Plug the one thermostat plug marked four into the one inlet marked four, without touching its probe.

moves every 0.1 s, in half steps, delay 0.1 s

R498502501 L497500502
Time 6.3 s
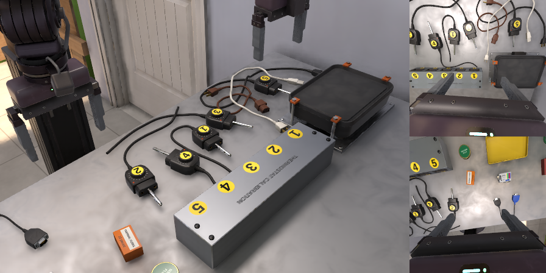C539 R441604379500600500423500436110e370511382 L537598445500600500577500564110e513509513

L489506497
L479514492503496501492
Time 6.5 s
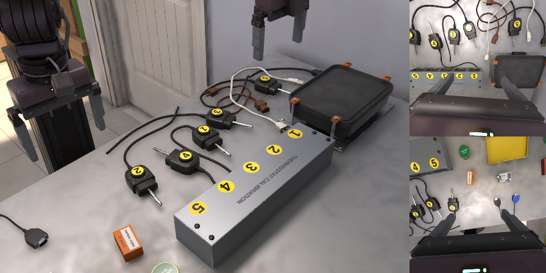C539 R441604379500600500423500436110e370511382 L537598445500600500577500564110e513508513

L456526483506494506500
L433538471510492508479
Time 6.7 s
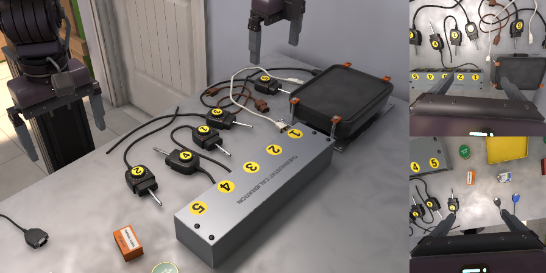C539 R441604379500600500423500436110e370511382 L532601442498600502575500566110e513510510

L418546464510488508500
R496500500 L412550461511486510466
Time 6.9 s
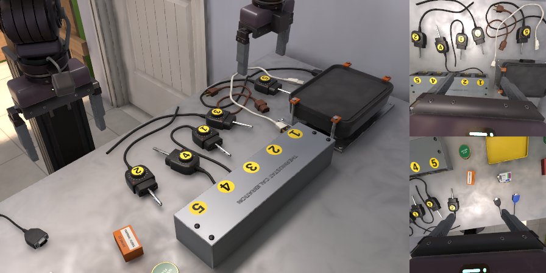C539 R441604379500600500423500436110e370511382 L524606438494600506572500569110e512513503

L410552462509488511500e480528430
L413554462509488511460e476530430
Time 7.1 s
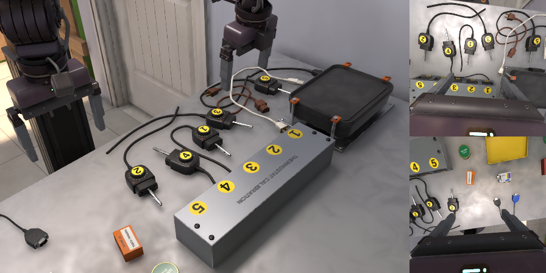C539 R440604379500600500423500436110e370511382 L514611433490599510569500573106e510516496

L414558464509488511462
L417562465509488511500
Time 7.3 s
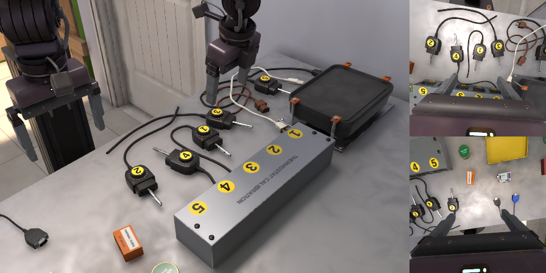C539 R440604379500600500423500436110e370511382 L507616430486598512566500575085e509518492

L422566466510488513500
L426572468508488514500
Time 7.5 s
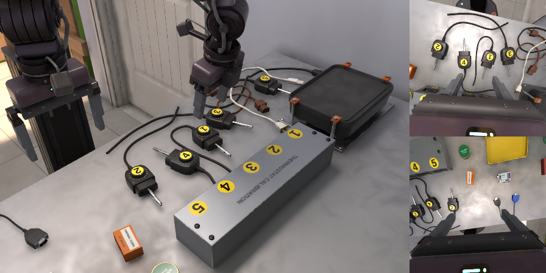C539 R440604379500600500423500436110e370511382 L496625425480597516561499579068e504527482

L438574475506488510500
L454572484505490508500
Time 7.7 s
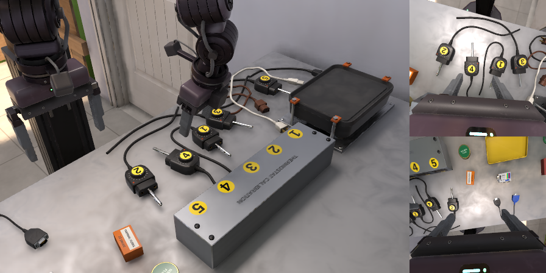C539 R440604379500600500423500436110e370511382 L488633422475595518558499582068e500534476

L473558491503494505500
L489540497499496503500e481522481
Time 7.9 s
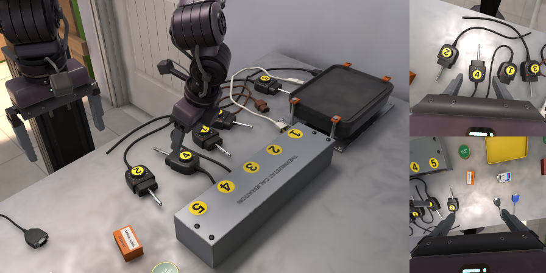C539 R440604379500600500423500436110e370511382 L486639420472594519556499583068e498537474

L497522502
L500508504500500500500
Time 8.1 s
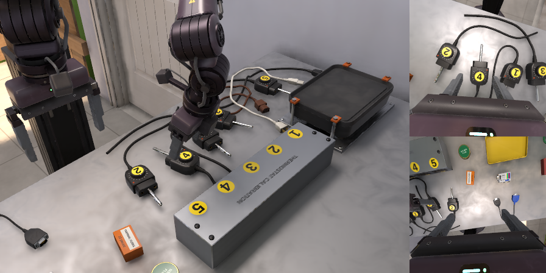C539 R440604379500600500423500436110e370511382 L485643420471594519555500584068e496540473

R499502503 L499502503
hold
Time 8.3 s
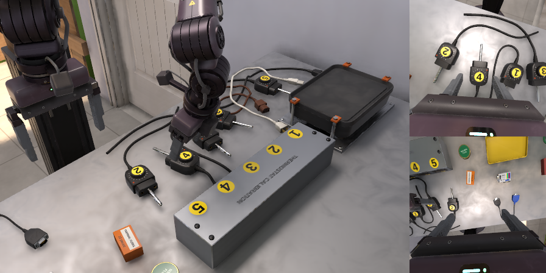C539 R440604379500600500423500436110e370511382 L485643420471594519555500584068e495540472

hold
hold
L500500504
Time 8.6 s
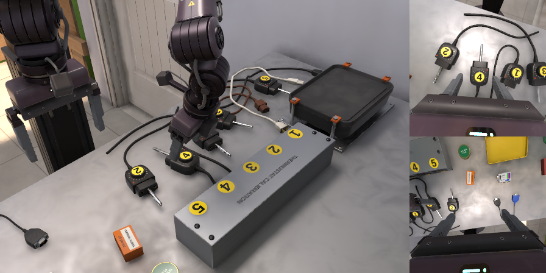C539 R440604379500600500423500436110e370511382 L485643420471594519555500584068e495540472

L500500507
hold
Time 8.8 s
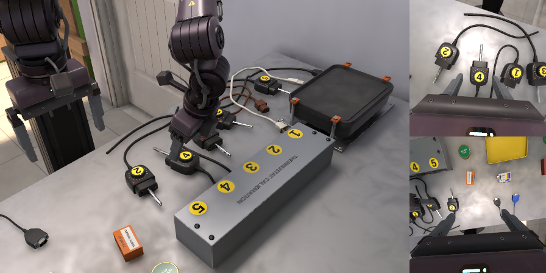C539 R440604379500600500423500436110e370511382 L485643420471594519555500584068e496540472

hold
L499504503
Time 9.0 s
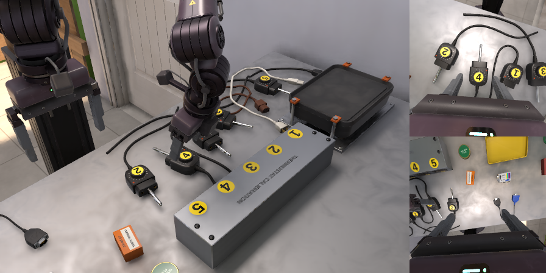C539 R440604379500600500423500436110e370511382 L485643420471594519555500584068e496540473

L499516503
L499530503
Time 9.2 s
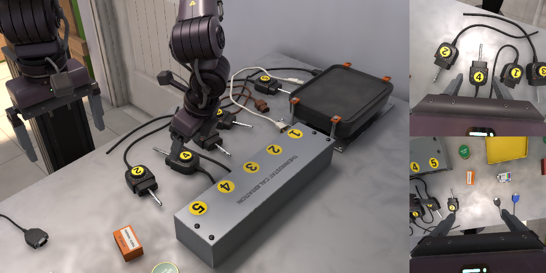C539 R440604379500600500423500436110e370511382 L485644420471594519555500584068e496540472

L500538504e482534490
L499540506
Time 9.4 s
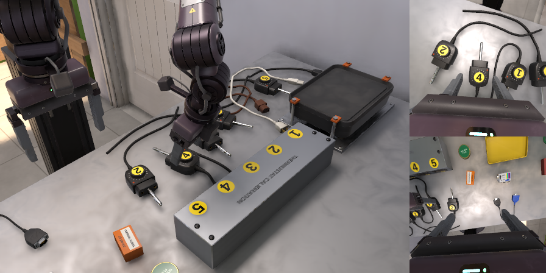C539 R440604379500600500423500436110e370511382 L485648420471594519555500584068e494545471

L498538504
L499530503
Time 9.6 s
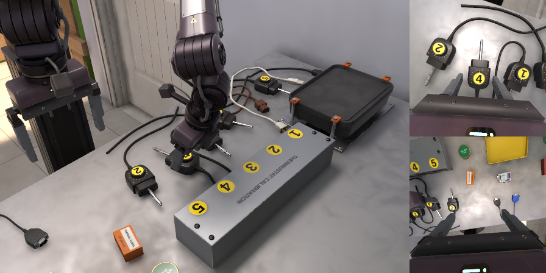C539 R440604379500600500423500436110e370511382 L485653420471594519555500584068e492548471

L499522503
L499514506
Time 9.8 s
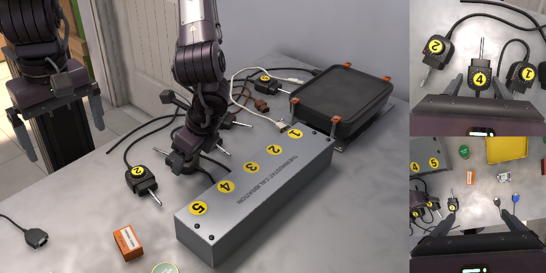C539 R440604379500600500423500436110e370511382 L485655420471594519555500584068e491550470

L499506503
L499502503
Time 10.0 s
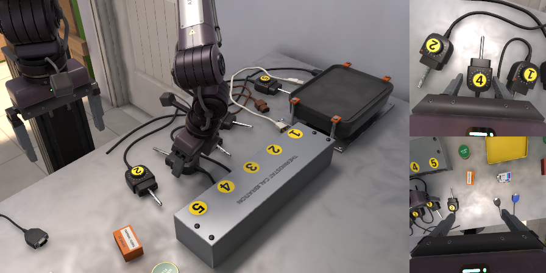C539 R440604379500600500423500436110e370511382 L485656420471594519555500584068e490550470

hold
L498500504498500501460
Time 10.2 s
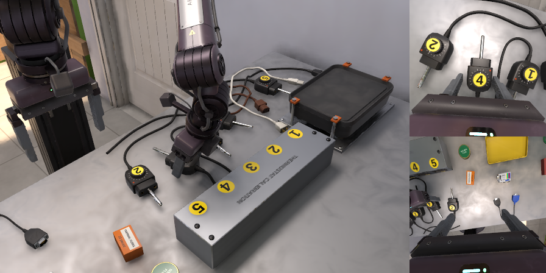C539 R440604379500600500423500436110e370511382 L485656420471594519555500584068e490550470

L498500504498500501460
L500500504499500498460
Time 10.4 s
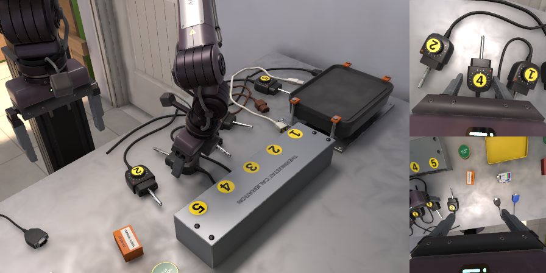C539 R440604379500600500423500436110e370511382 L485656420471594519555501584062e491550470

L500502504499500498460
L499502503500500500490
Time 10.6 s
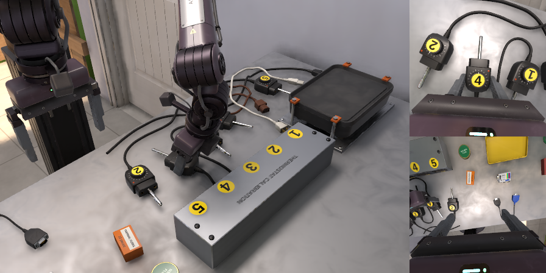C539 R440604379500600500423500436110e370511382 L485656420472594518555500584054e491550471

L499502503500500500490
L499498503500500500490
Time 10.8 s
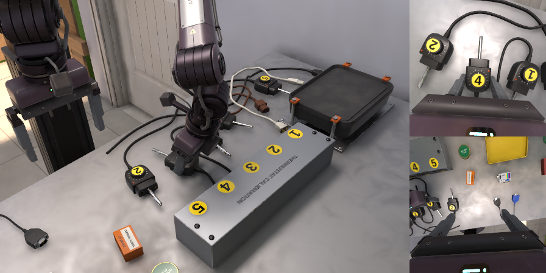C539 R440604379500600500423500436110e370511382 L485656420471594519555500584054e491550470

L499488503
L499474503
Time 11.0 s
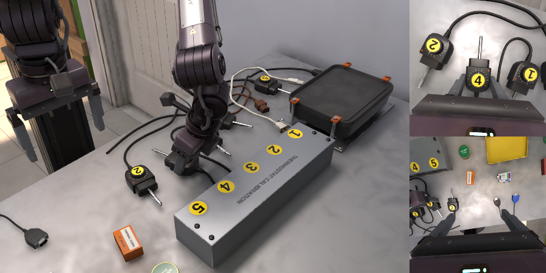C539 R440604379500600500423500436110e370511382 L485655420471594519555500584054e491550470

L499454506
L497438507
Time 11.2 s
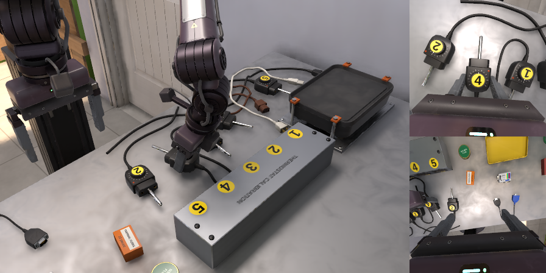C539 R440604379500600500423500436110e370511382 L485650420471594519555500584054e494547472

L499444503
L499462503
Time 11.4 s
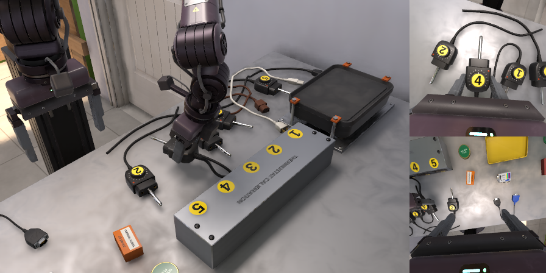C539 R440604379500600500423500436110e370511382 L485643420472594518555500584054e497543474

L498480504
hold
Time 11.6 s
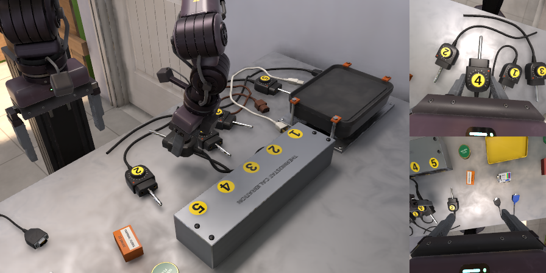C539 R440604379500600500423500436110e370511382 L485641420471594518555500584054e497541474

hold
hold
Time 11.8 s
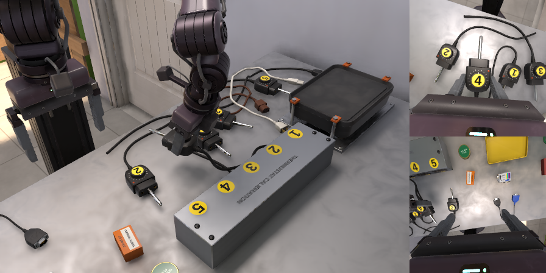C539 R440604379500600500423500436110e370511382 L485641420471594519555500584054e497541474

hold
L498488504
L497470507
